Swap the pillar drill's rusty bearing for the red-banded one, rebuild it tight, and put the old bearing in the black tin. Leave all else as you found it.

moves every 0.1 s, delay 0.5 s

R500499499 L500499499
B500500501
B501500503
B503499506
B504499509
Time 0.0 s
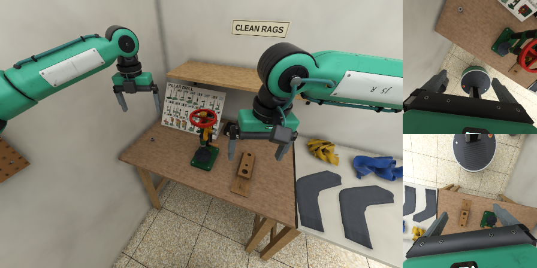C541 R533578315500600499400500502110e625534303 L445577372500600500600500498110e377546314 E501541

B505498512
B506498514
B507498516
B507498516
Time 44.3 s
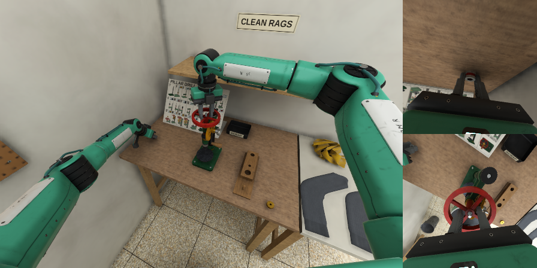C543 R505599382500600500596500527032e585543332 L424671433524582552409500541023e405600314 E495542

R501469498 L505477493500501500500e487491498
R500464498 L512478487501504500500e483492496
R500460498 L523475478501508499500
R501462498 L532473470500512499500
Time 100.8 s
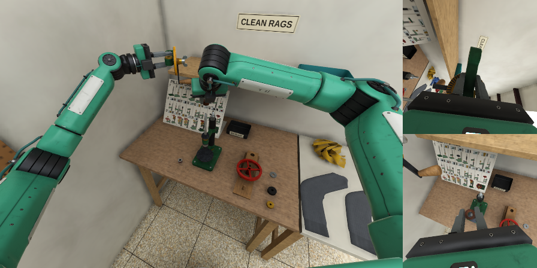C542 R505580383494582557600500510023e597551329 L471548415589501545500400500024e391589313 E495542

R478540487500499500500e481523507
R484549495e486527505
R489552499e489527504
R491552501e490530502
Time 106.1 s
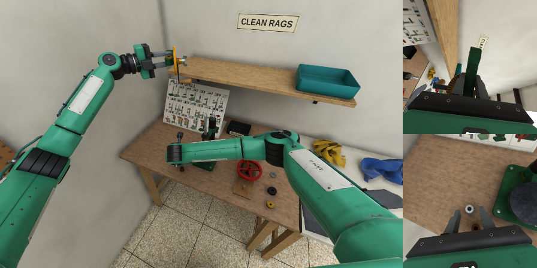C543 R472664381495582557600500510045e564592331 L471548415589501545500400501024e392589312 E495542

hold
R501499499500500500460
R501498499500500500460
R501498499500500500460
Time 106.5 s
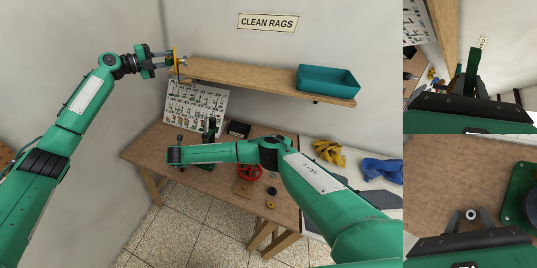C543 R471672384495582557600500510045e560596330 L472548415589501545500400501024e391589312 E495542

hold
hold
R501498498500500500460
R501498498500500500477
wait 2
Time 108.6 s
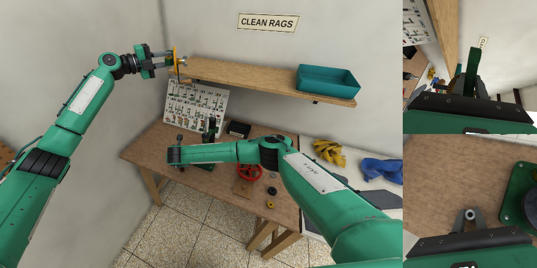C543 R471669384495582557600500510022e560595330 L472548415589501545500400501024e392589312 E495542

R519452490500500500500
R520452490
R521452489
R521452489e523475499
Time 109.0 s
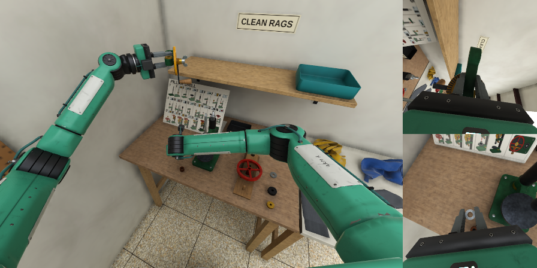C543 R475652382494582557600500510022e566587332 L472548415589501545500400501024e391589312 E495542

R520452489e519472499
R519452489
R520452490500500500500
R522452493
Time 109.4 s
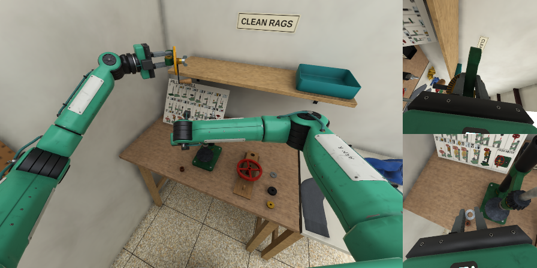C543 R483631378494582557599500510022e577576334 L471548415589501545500400501024e391589312 E495542

R523454496
R524456501
R524460506
R519470508
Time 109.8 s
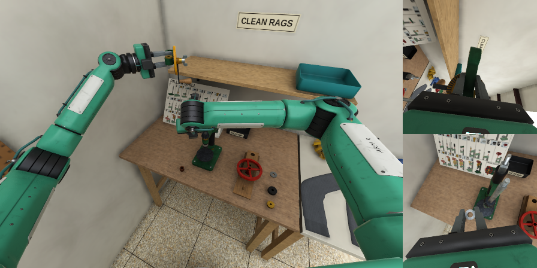C543 R491610373494582557600500510022e586564333 L471548415589501545500400501024e391589312 E495542

R513482507e508490496
R506491503
R502496500
hold
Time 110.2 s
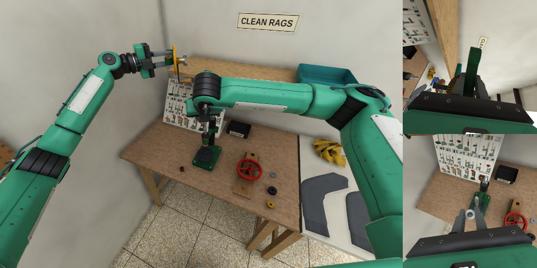C543 R501591373494582557600500510022e595554330 L471548415589501545500400501024e391589313 E495542

hold
hold
hold
hold
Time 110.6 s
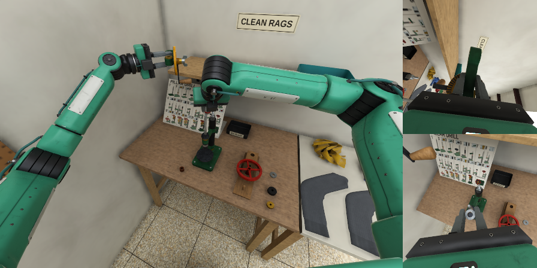C543 R506585376494582557600500510022e600550328 L471548415589501545500400501024e391589312 E495542

hold
hold
R500499498
hold
R500499498
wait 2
R499501503
R498503509
R497506512
R497508513
R498509508
R500508503
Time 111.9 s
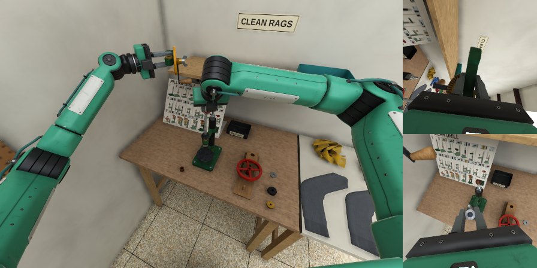C543 R506585376494582557600500510022e600550328 L471548415589501545500400501024e391589312 E495542

R501507500
R501507499
R500504498
hold
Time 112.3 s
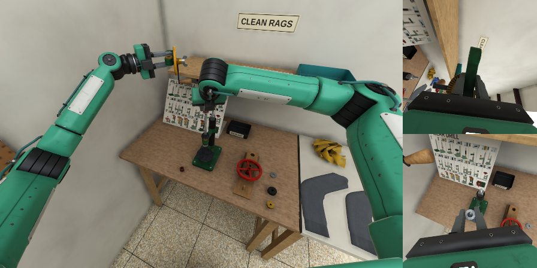C543 R504589382494582557600500510022e598552329 L471548415589501545500400501024e391589312 E495542

hold
hold
hold
R501502498
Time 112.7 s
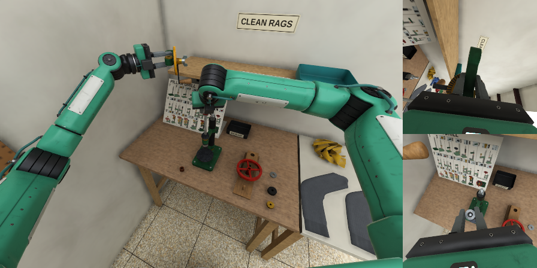C543 R504592383494582557600500510022e598554329 L472548415589501545500400501024e391589312 E495542

R501507499
R501510499
R501510500
R501511499
R501513500
R501511500
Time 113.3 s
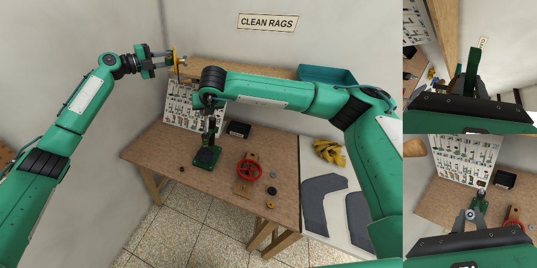C543 R504594383494582557600500510022e598554329 L471548415589501545500400501024e391589312 E495542

hold
hold
hold
R501512499
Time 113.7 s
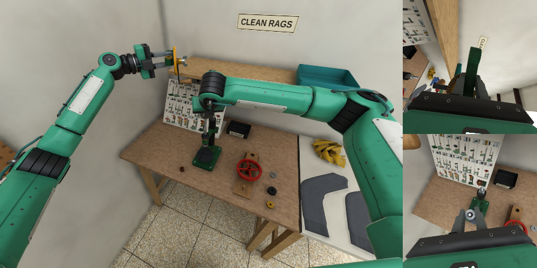C542 R504597384494582558600500510022e598557329 L471548415589501545500400500024e391589313 E495542

R501520499
R501526500
R502529500
R502531500e499515500
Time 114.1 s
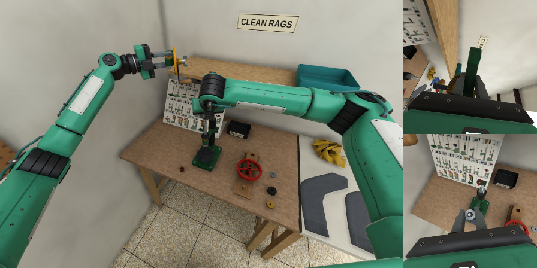C542 R504598384494582557600500510022e598558329 L471548415589501545500400501024e391589313 E495542

R502531500e499512500
R502530500e498514500
R502528500e498514500
R502524500e498512500
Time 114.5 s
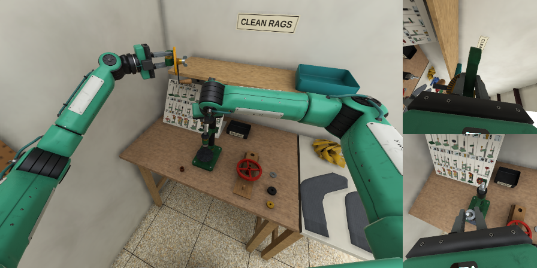C542 R504604384494582558600500510022e598560330 L471548415589501545500400500024e391589313 E495542

R502519501
R501515501
R501514501
R501511501
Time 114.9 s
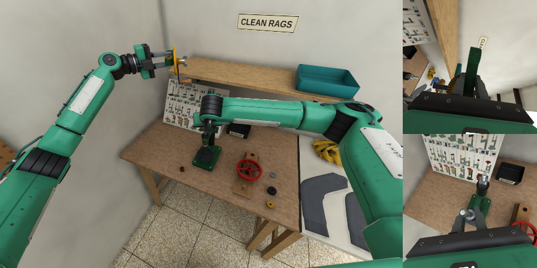C542 R505615384494582557599500510022e598565329 L471548415589501545500400500024e391589313 E495542

hold
hold
hold
R502511501
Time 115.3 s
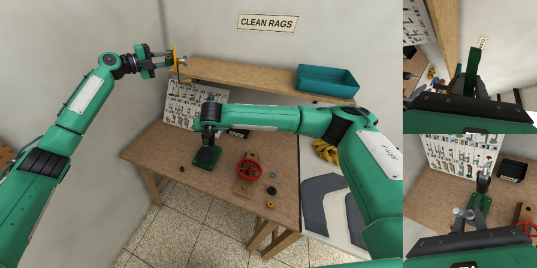C542 R505620384494582557599500510022e598568329 L471548416589501545500400500024e391589313 E495542

hold
R501509500
R501506499
R500503498
R500501497499500500523
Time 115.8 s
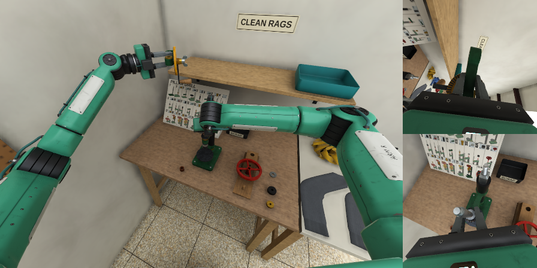C542 R505620385494581558599500510022e598568330 L471548416589501545500400500024e392589314 E495542

hold
R500500498
hold
R500497497
R501496492
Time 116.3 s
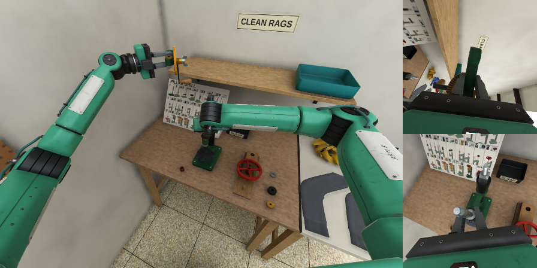C542 R505619384494582558599500510022e598568329 L471548416589501545500400501024e392589313 E495542

R503493487
R504489479
R504487473
R504489476
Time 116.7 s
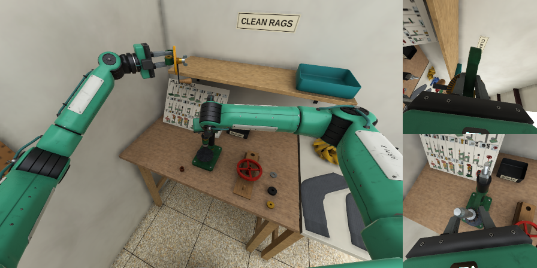C543 R504620383494582557599500510045e598568329 L472548415589501545500400501024e391589312 E495542

R503492484
R501496491
hold
hold
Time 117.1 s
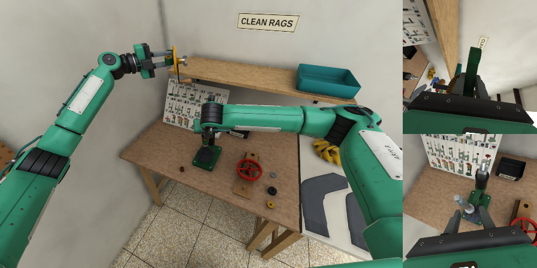C543 R505617378494582557599500510045e600567328 L471548415589501545500400501024e391589312 E495542

R501499499
hold
hold
hold
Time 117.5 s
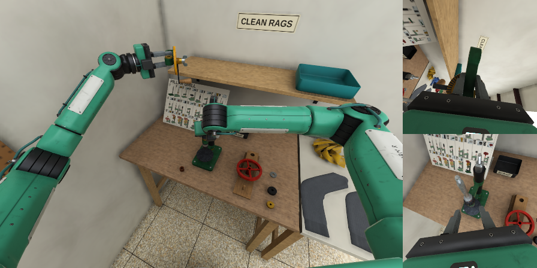C543 R506614371494582557599500510045e602566327 L471548415589501545500400501024e391589313 E495542

R499497505500500500493
R498495512500500500489
R498495518e493495503
R498497520
R498498518
R498499514
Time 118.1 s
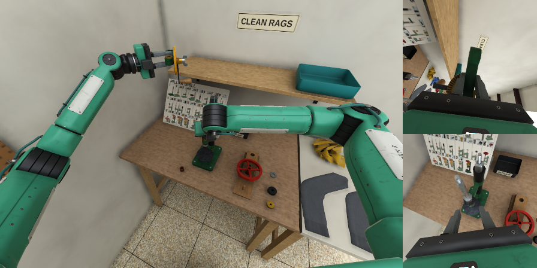C543 R506614371494582557599500510045e602566327 L472548415589501545500400501024e391589312 E495542

R500499507
R500499501
hold
R500499498500500500480
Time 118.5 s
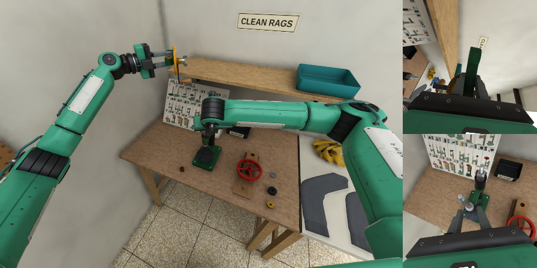C543 R505613379495582557600500510034e600564328 L471548415589501545500400501024e391589312 E495542

hold
hold
hold
hold
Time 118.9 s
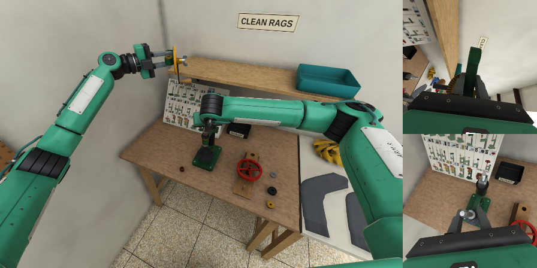C543 R505613383494582557599500510034e598564329 L471548415589501545500400501024e391589312 E495542

R501502499
R501505499
R500506499
R500505499
R500503499
hold
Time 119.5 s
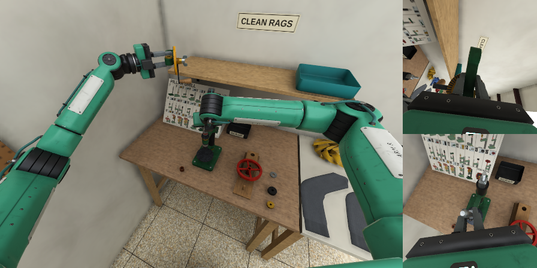C543 R505613383494582557599500510014e598565329 L471548415589501545500400501024e391589312 E495542

hold
R501498498
hold
hold
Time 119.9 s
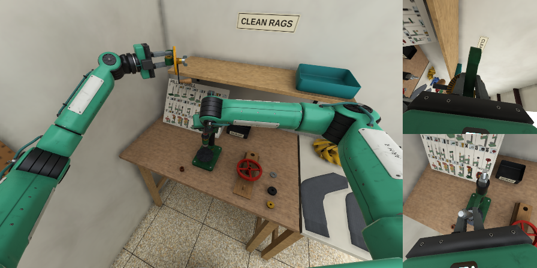C543 R505616384494582557599500510014e598566329 L471548415589501545500400501024e391589312 E495542

R500501499
R500503499
R500503499
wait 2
R501504500500500500500
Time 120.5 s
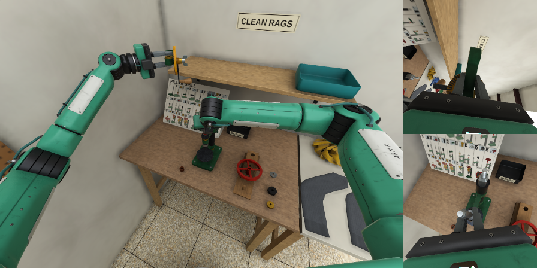C543 R505616384494582557599500510014e598566329 L472548415589501545500400501024e391589312 E495542

R500507500
R500509501
R501512501
R501514502
